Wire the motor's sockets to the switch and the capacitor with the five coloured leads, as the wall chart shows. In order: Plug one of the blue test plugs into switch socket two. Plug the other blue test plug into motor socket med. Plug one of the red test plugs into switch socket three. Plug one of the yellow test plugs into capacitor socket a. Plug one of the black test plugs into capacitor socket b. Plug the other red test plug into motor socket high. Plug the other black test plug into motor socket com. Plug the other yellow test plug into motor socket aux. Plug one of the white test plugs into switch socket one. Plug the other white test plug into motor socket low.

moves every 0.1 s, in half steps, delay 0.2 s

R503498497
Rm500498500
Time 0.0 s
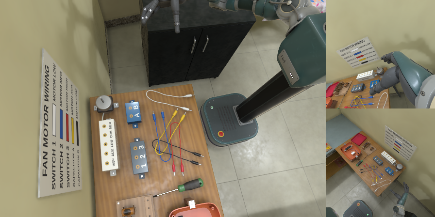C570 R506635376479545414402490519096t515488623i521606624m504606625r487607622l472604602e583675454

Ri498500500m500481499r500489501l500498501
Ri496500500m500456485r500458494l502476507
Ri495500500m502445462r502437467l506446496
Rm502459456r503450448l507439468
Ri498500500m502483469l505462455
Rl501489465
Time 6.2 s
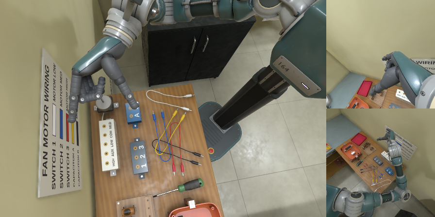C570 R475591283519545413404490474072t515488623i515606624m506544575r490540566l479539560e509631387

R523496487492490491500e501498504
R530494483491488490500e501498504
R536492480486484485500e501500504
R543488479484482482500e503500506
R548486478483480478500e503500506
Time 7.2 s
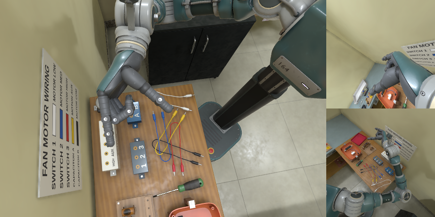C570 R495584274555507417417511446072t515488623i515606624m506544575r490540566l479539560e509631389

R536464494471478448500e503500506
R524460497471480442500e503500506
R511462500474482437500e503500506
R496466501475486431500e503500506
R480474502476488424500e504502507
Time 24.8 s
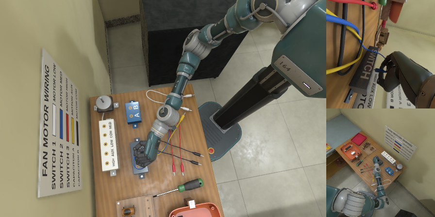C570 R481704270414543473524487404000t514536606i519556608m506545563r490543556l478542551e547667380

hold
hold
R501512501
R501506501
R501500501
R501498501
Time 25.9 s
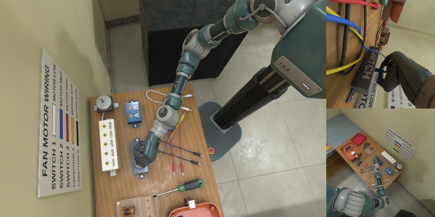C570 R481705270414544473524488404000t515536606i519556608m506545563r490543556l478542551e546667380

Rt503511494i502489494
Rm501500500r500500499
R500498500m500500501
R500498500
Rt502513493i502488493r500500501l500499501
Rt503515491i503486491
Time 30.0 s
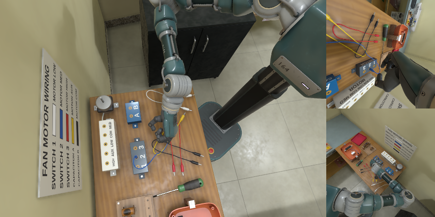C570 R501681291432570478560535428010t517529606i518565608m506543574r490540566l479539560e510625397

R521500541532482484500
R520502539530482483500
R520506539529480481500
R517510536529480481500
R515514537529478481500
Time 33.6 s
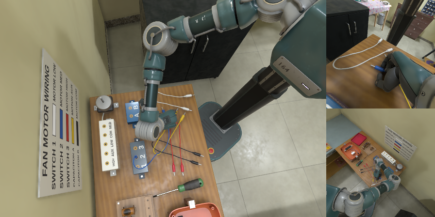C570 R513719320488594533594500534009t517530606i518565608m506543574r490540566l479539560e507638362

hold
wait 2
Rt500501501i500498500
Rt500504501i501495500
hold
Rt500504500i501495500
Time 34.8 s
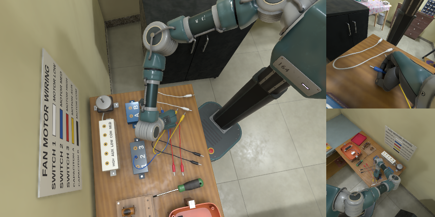C570 R513719320488594533594500534002t518533606i518557608m506543574r490540566l479539560e507638362

Rt501509496i502492495
Rt500507497i501493497m500500497r500500497l501501497
Rt500503499i501496499m500500497r500500497l501500497
Rt500504499m500500497l500500498
Rt500505498i501494498m500500497r500500497l500500498
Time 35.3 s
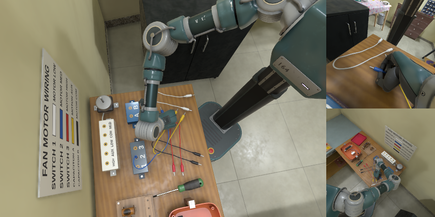C570 R512719320488594533594500534000t518535605i519556607m506543571r491540563l479539556e507638362

Rt500506498i501493497m500500497l500500498
Rt500508497i501492496m500500497r499501497l500501498
R503496500t501511495i502489494m500500497l500501498
R504490499499502501500t501512494m500501498
R506478495496504504500t502511494i502490494m500501498r500501499l500501499e491484511
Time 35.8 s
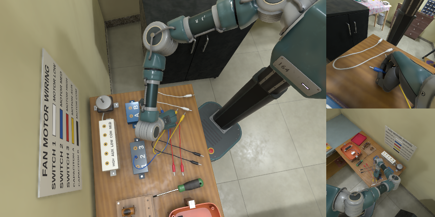C570 R513719320488594533594500534000t518535606i519556607m507543565r490540558l479540553e507638362

R509468489491506508500t501507496i500493496r500501499l500501499
R513456485485512511500t501505498i500495498m500501499
R515446484480516510500r500501499
R514440479475518512500r500502499
R515440475474522513500i501495497
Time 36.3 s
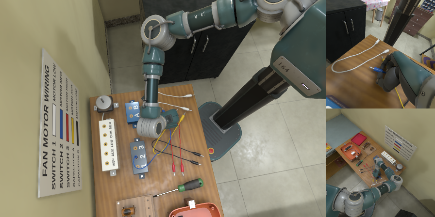C570 R514712318485595528596507529001t518534606i519556608m507545563r490542556l478541551e506634366

R515442475473524512500
R512444475473526512500t501506497
R505446476473526512500t501507496i501493496
R500448476474528513500t501505497i500495497
R494454476474528513500
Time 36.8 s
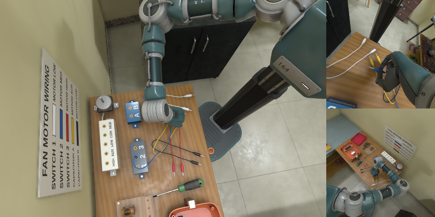C570 R517697311477597508597522505001t518534606i519556608m506545563r490543556l478542551e504627380

R488458475475528515500
R480464475477528516500
R473470476477526516500
R468478477475526515500
R466484477475528517500
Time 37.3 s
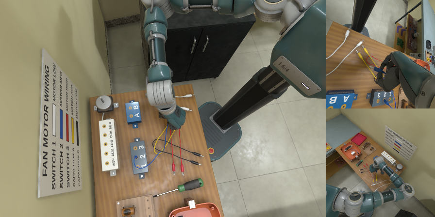C570 R513685304465593493591532474001t518534606i519556608m507545563r490543556l478542551e505622389

R461488479475528517500
R458492478475526517500
R455496481475526517500
R454498483475528517500t501506497i501494497
R454502485477528519500t501508496i502493496
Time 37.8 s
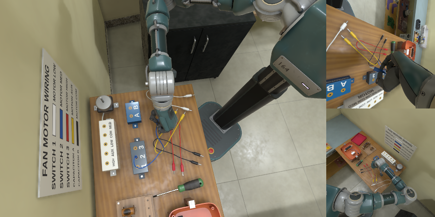C570 R502680297449584484576536445001t518534606i519556608m507545563r490543556l478542551e507620396

R452502487477526519500t501509495i502491495
R451502488475526517500t501510495i502490495
R449502492475526517500t501511494i501489494
R446502495475528517500t502512494
R444500495475528517500t502511494i501490494
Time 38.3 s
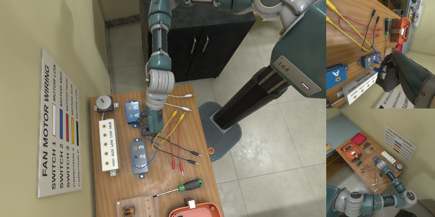C570 R487680294432571482553531421001t518535606i520556608m507545563r490543556l478542551e510623399

R441502498475528517500
R438502500477528519500t502510495i502491495e520534501
R433502507478528517500t502511494i501490494e523538498
R429502511478530515500t502512494i501489494e527546494
R429510517480530513500e533554489
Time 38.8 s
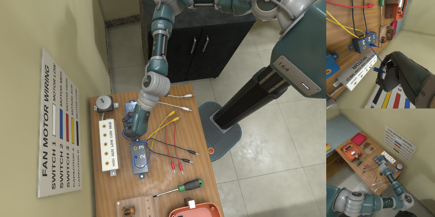C570 R471680293418556487527518405001t517535606i520556608m507545563r490543556l478542551e515631400

R431516520481530515500t501513493i502488493e536558483
R440524523485528514500
R451528521490522512500
R465528518491516511500t502512494i499489494
R478528515494512508500t503511495i499490495
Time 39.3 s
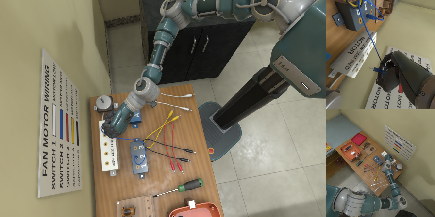C570 R451684299411545502500502400000t517535606i522555608m507545563r490543556l478542551e524644397

R491522508497508506500t502507497i497494497
R499512501i495495498
R503504500
R503502500
hold
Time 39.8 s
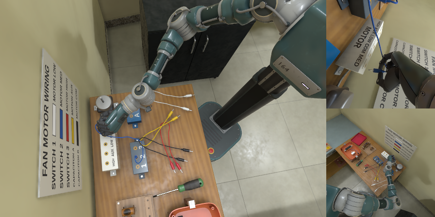C570 R445690302409540508490497401001t516534607i519555609m507545563r490543556l478542551e531653393

hold
hold
R503500500493500498500
R501502501486500494500
R501504501486500494500
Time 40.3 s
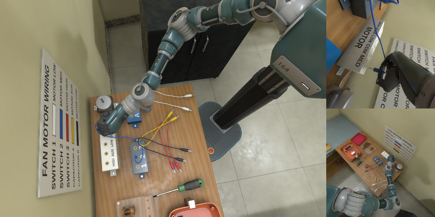C570 R445691302409540508490498401001t516534607i519555609m507545563r490543556l478542551e531653393

R501504501492500497500
R503504500496500498500
hold
hold
hold
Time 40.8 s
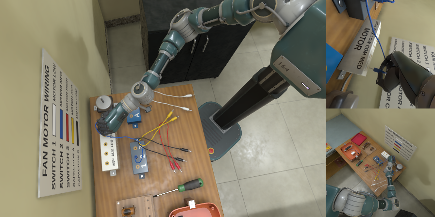C570 R445692303410544504490489401001t516534607i519555609m507545563r490543556l478542551e533655393

hold
hold
R503496500
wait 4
R503500500
R503502500
R503506500
R503506500
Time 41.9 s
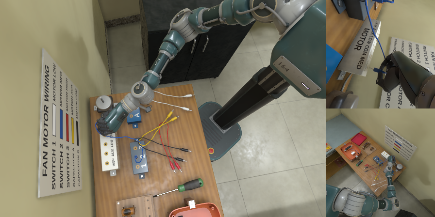C570 R445692303410544504490489401001t516534607i519555609m507545563r490543556l478542551e533655393

R503506500
hold
R503502500
hold
hold
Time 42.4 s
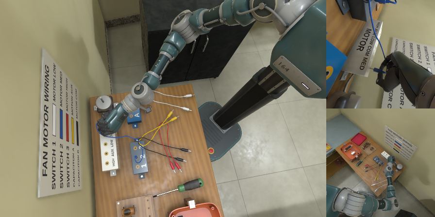C570 R446694303410544504490489401001t516534607i519555609m507545563r490543556l478542551e534656392

hold
R507502499t502511495i502490494
R511506498t502513494i502488493
R510514499t503513493
R506524500t503515492i502486491
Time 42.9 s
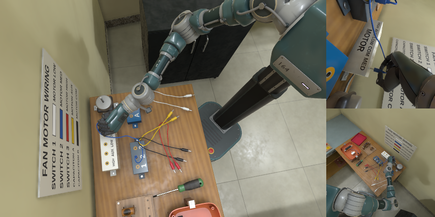C570 R446694302410544504490489401001t516534607i519555609m507545563r490543556l478542551e534656392

R506532503500500500500t504517490i500484489
R506530503t505519488i501482486
R504528502t507521487i504480485
R503524500t507523485i505478483
Rt508524484i506477482
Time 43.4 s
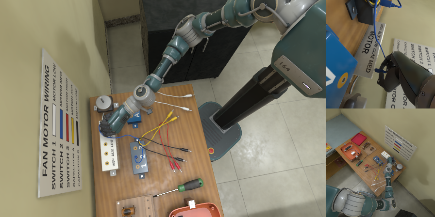C570 R447698302410543504490488401000t513535606i519556608m507545563r490543556l478542551e538660390

hold
hold
R504520499
R504522499
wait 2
R503516500
R504508499
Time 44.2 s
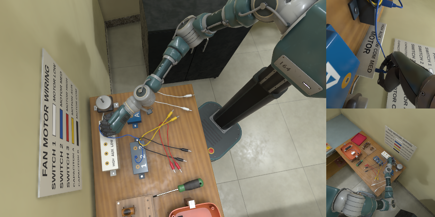C570 R447699303410543504490488401000t513536606i519556609m507545563r490543556l478542551e538660389

R504502499
R504496499
hold
hold
R504498499t506523485i505479484
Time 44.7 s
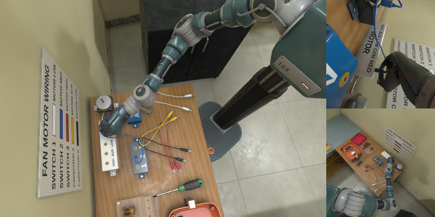C570 R447698303410544504490489401000t514536606i519555609m507545563r490543556l478542551e537659390

Rt507525483i506477482
Rt506523485i505478484
R504496499t505519488i504481487m500500499r499501499l500501499
Rt505515492i503485491m500501498
Rt505514492i503486491m500500499
R503496500t505514493
Rt504513493i502487492
Ri503487492m500500501r500499500l500499501
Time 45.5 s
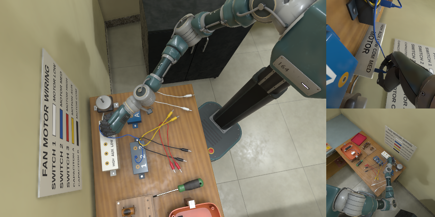C570 R447698302410544504490489401000t515535607i519555609m507546561r489544555l478543550e537659391

hold
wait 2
Rt504513494i503488493m500500501r500500501
Rt503507496i501495495m500499504r500499502l501500501
Rt503499499i500504498m500498508r500498505l501498506
Rt502495501i499509499m500499509r500498506l501498505
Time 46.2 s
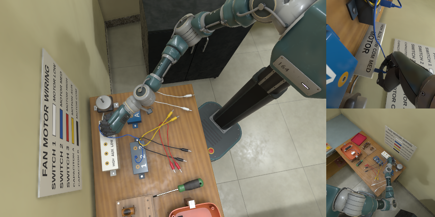C570 R447698303410544504490489401000t515535607i518555609m507545562r490543555l477542551e537659391

Rt502494502i499509500
Rt501495500m500500505l501500502
Rt501498499i500502500m500500502r500500502
Rt500500499l500500502
Rr500500502l500500502
